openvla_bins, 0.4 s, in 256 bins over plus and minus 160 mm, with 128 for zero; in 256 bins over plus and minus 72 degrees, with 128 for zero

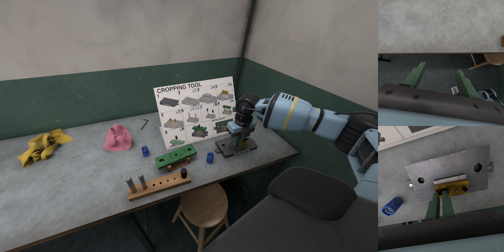R 220 79 673, 0 78 63, 94 -21 26, 8. L -469 283 287, -5 40 92, 99 -6 8, 68. Base. Head -32 39. Camera 547, 0 -78 -63

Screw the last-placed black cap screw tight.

126 128 128 128 156 151 41 128 128 128 128 128 128 157 128 128 128 128 128
